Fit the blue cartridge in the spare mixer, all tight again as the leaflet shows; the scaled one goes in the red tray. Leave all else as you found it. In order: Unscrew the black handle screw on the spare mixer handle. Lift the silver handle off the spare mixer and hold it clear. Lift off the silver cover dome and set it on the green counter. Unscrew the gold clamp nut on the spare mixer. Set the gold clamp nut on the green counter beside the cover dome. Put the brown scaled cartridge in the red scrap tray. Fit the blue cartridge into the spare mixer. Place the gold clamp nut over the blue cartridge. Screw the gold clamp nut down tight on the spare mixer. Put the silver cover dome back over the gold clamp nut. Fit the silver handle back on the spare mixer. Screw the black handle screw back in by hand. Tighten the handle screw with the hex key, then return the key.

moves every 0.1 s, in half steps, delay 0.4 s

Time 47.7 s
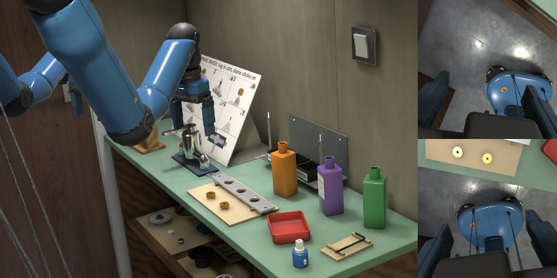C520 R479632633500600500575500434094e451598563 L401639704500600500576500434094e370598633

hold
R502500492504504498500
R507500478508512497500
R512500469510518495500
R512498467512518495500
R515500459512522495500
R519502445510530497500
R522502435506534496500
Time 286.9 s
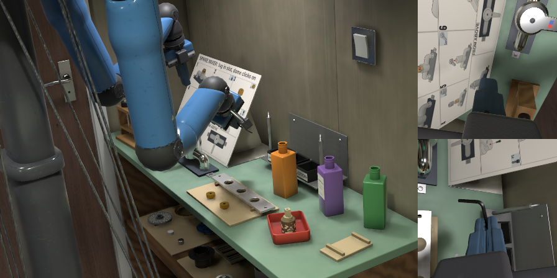C520 R509650685521567571566437540003e462618570 L470634751514598517413521456000e420613683

R557502415492526528500
R558500413492528528500
R558502413492528528500
R559502416492526526500
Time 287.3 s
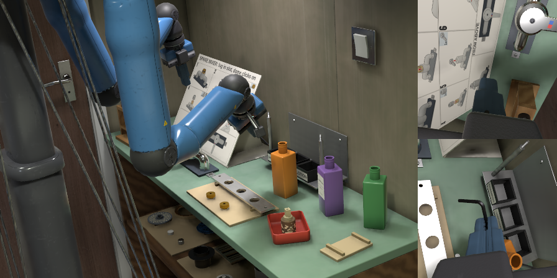C520 R521650666520575564584454528003e460618567 L470634751514598517413521456000e420613683

R559502416492526526500
R558500413492526528500
R558500413492526528500
R558502413492526528500
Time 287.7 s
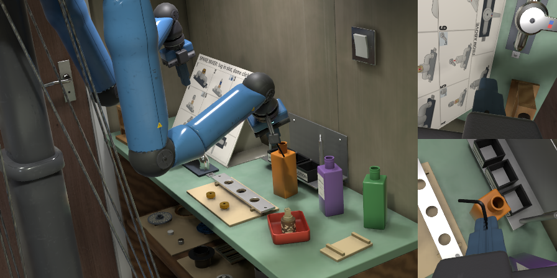C520 R534650644515582556597476510003e461618568 L470634751515597517413521456000e420613683

R558500413492528528500
R557500415492526528500
R557500415492526528500
R558500413492526526500
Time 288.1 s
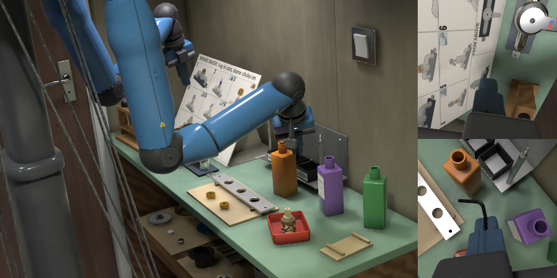C520 R545650628508586550600494493003e468618570 L470634751515598517413521456000e420613683

R556500413492526526500
R553504419492526528500
R551508423492526528500
R542520433492526526500
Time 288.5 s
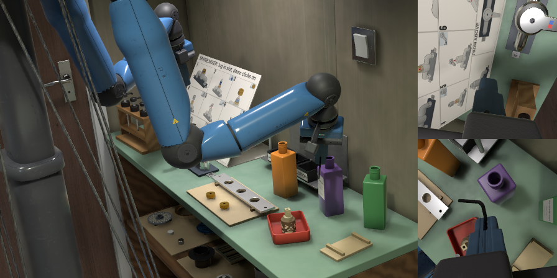C520 R558651606498589545594516471003e481616570 L470634751514598517413521456000e420613683

R533536446492526526500
R522554463492526526500
R514568475490526525500
R505584488492526526500
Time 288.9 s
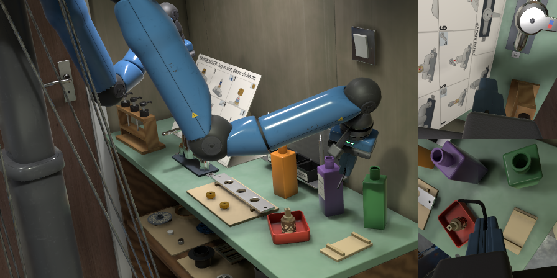C520 R568653589488590543582533453003e496611567 L470634751514598517413521456000e420613683

R500592496492524526500
R498588500493520520500
R498580500495516514500
R498562500498510508500
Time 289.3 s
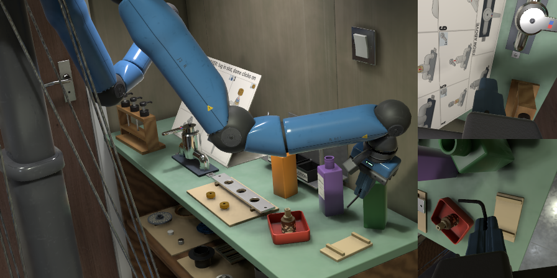C520 R572668583478588542562546436003e506606564 L470634751514597517413521456000e420613683

R498538500
R498518500
hold
hold
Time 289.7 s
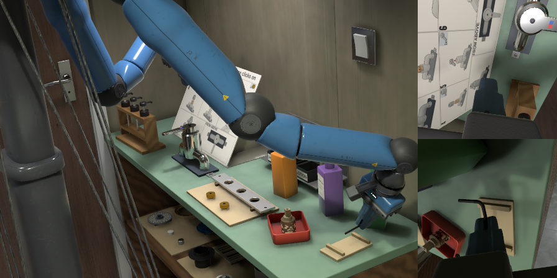C520 R571684583472586542549550429003e516599564 L471634751514598517413521456000e420613683

hold
hold
hold
R492502496
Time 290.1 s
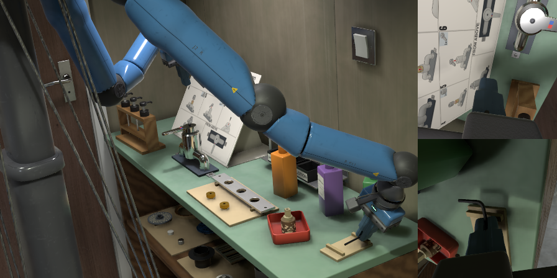C520 R571688583472587542548550428003e518598564 L470634751514598517413521456000e420613683

R487504489500502500500
R483504487500504500500
R481502487500504500500
R481502489
R485504489500502502500
